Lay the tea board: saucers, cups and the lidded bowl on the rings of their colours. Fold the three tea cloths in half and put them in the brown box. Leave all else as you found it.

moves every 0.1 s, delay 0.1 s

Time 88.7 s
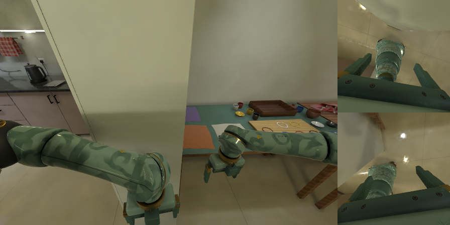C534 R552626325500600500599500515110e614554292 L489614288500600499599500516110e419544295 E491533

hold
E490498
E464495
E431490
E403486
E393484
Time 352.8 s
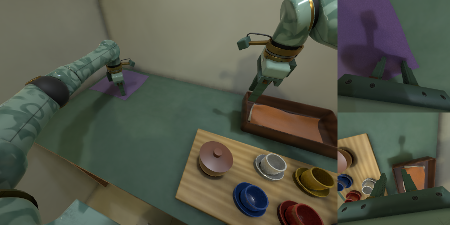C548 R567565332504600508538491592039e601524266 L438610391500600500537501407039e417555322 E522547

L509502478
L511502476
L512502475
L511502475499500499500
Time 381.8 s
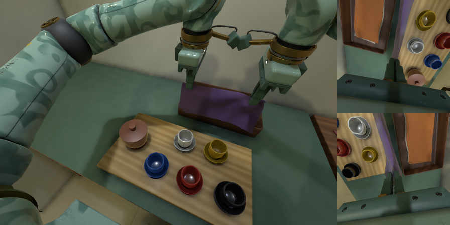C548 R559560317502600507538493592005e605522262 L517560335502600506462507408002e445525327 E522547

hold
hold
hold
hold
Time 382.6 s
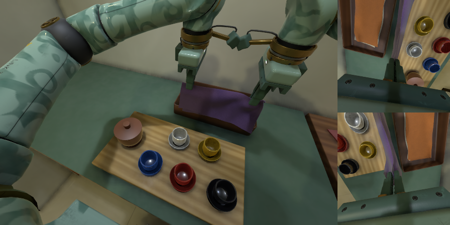C548 R559560317503600506538493592005e605522262 L517560335503600506462506408002e446525327 E522547

hold
hold
hold
hold
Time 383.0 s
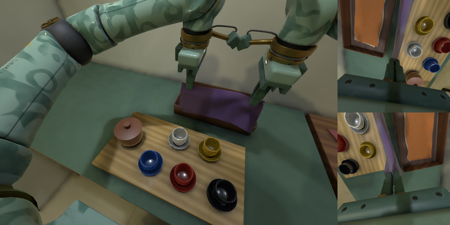C548 R559560317503600506538493592005e605522262 L517560335503600506462506408002e446525327 E522547

hold
hold
hold
R500507499 L500507499
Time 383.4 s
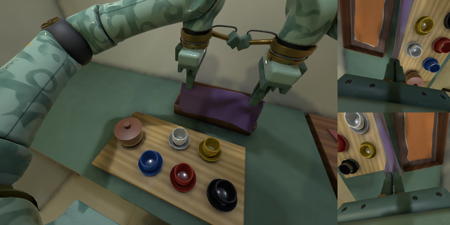C548 R559560317503600506538493592005e605522262 L517560335503600506462506408002e446525327 E522547

R500516499 L500516499
R500521500 L500521500
R500521500 L500520500
R500520499 L500520500
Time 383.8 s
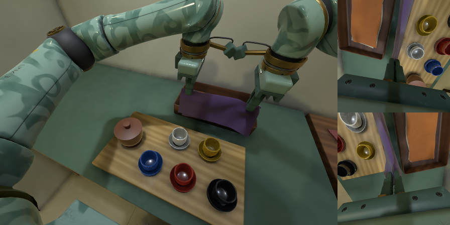C548 R559566317503600506538493592005e606526262 L517567335503600506462506408002e445529328 E522547

R500520499 L501520500
R501519502 L502519502501500500500
R502518505 L502518505
R503515508501500499500 L503516508501500499500
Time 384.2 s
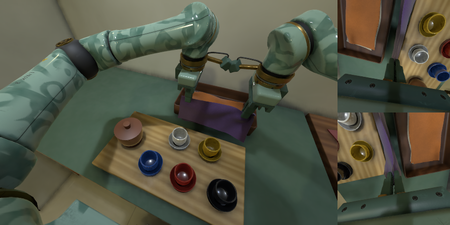C548 R559575318502600506538493592005e607531262 L517575336503600506462507408002e445535328 E522547

R505513510502500499500 L504513511502500499500
R506512513502500499500 L506511514503500499500
R507511516502500499500 L507510516
R507510517503500499500 L507509517502500499500e508514499
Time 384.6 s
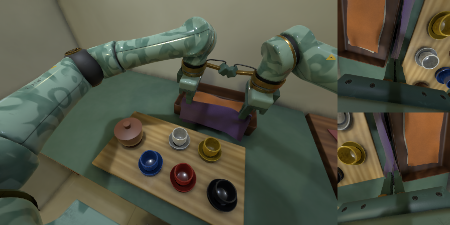C548 R562580323504600508537491592005e606535263 L519581341503600509462509408002e447540328 E522547

R507509517503500499500 L507509517503500499500
R507509517503500499500 L507509518503500499500
R507508518 L507509518503500499500
R508509518503500499500 L507509518503500499500
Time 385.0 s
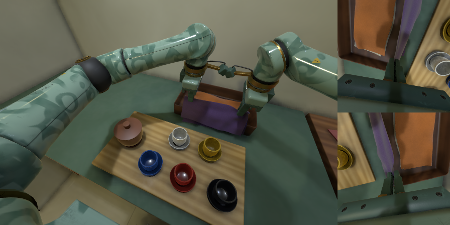C548 R565584331505599512537488592005e604537265 L523585348504599511462512408002e450545327 E522547

R508509517 L507509518503500499500
R508509517503500498500 L507508517503500498500
R507508517503500498500 L507508518503500498500
R506508517503500499500 L507508518503500499500
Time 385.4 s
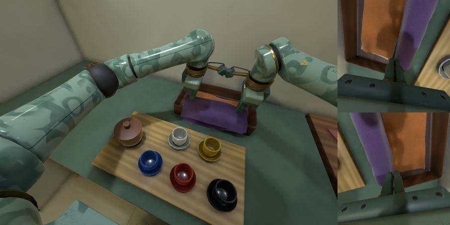C548 R568588338506599515537484592005e601539267 L526589356506599514463516409002e454548326 E522547

R507509517503500499500 L507508518504500499500
R508509518503500499500 L507508518504500499500
R508509518503500499490 L507509518503500499500
R508508517503500499500 L507509518503500498500
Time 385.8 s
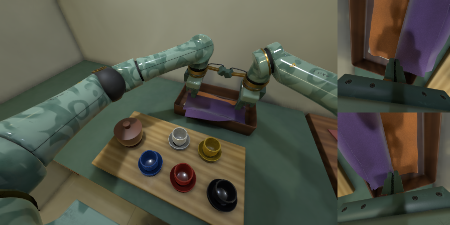C548 R571592346507598518537481591003e597541269 L529593363507598518463519409002e459550325 E522547

R508509517503500498500 L507508518504500498500
R507509517504500498500 L507508518504500499500
R507509517504501498500 L507509518504500499500
R508509517504500498500 L507509518504500498500
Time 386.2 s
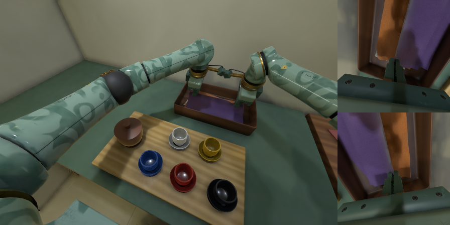C548 R574596353509597522536476590003e592544272 L532597371509597522463523410002e464552324 E522547

R507509517504500498500 L506508518504500498500
R506508515 L505507515504500499500
R505506512503500499500 L504505512
R503502506 L503502507502500499500
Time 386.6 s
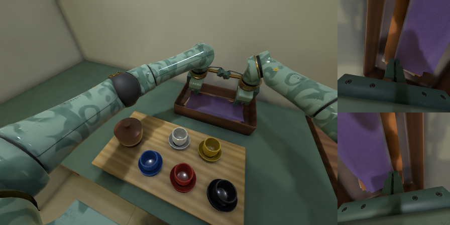C548 R577600360511596526536472589003e587546275 L535601377511596526463528411002e469552322 E522547

L501500503
hold
R500499500
hold
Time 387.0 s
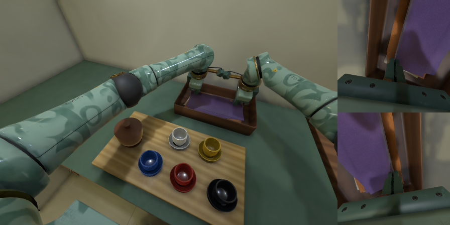C548 R577600361511596527536471589003e586547275 L535601379512596527463529412002e471552321 E522547

hold
R500499499500500500537 L499499499500499500537
hold
L500499500
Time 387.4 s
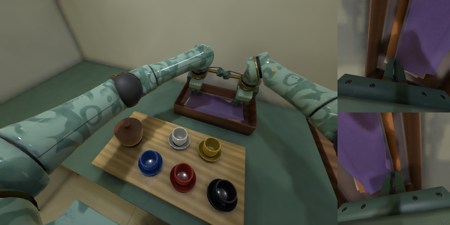C548 R577600361511596527536471589023e585547275 L535601379511596527464529411020e471552321 E522547

hold
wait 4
L500499499
L500498499
hold
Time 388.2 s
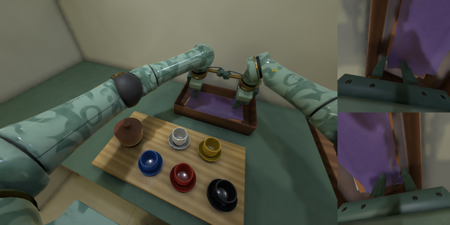C548 R577600361511596527536471589040e585547275 L535601379511596527464529411039e471552321 E522547

L500499499
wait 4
L500500500
L500501500
hold
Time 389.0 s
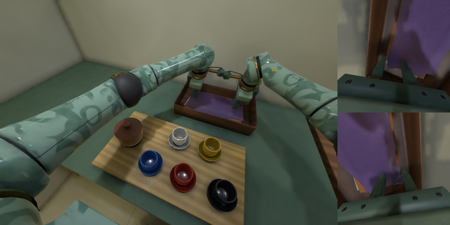C548 R577600361511596527536471589040e585547275 L535601379511596527464529411039e471552321 E522547

L500500499
L500500499
L500501499
hold
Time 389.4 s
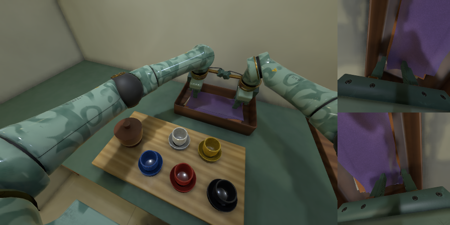C548 R577600361511596527536471589040e585547275 L535602379511596527464529411039e471552321 E522547

L499501499
hold
hold
L500500500
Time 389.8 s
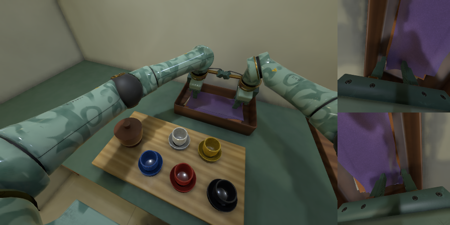C548 R577600361511596527536471589040e585547275 L535602379511596527464529411039e471553321 E522547

hold
L500501499
hold
L500501499
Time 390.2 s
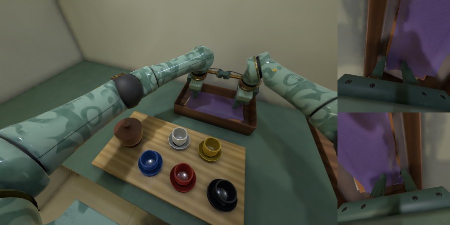C548 R577600361511596527536471589040e585547275 L535603379511596527464529411039e471553321 E522547

hold
hold
L499500500
L499501500
hold
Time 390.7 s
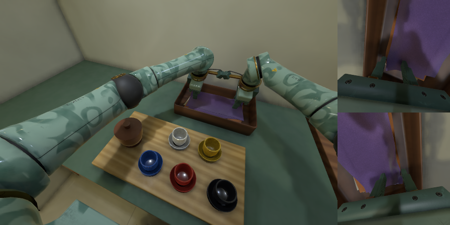C548 R577600361511596527536471589040e585547275 L535603379511596527464529411039e471553321 E522547

L500498499
hold
hold
hold
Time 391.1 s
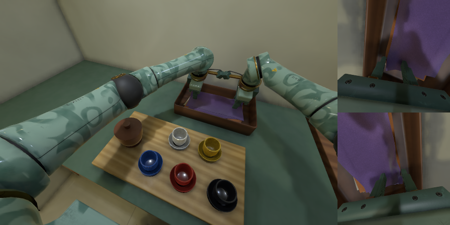C548 R577600361511596527536471589040e585547275 L535603379511596527464529411039e471553321 E522547

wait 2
L500500498
L500500497
L500499496
L500499496
L499499496
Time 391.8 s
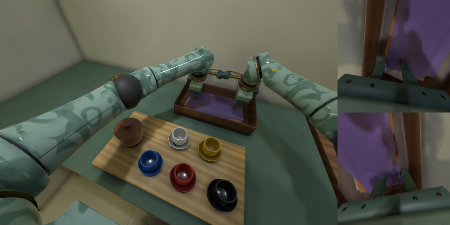C548 R577600361511596527536471589040e585547275 L535604378511596527464529411039e470553321 E522547

L499499496
L499499497
L500499497
hold
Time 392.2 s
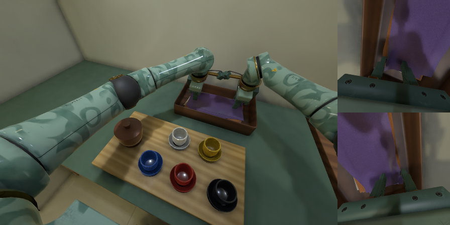C548 R577600361511596527536471589040e585547275 L535603377511596527464529411039e469554321 E522547

hold
L499500499
hold
hold
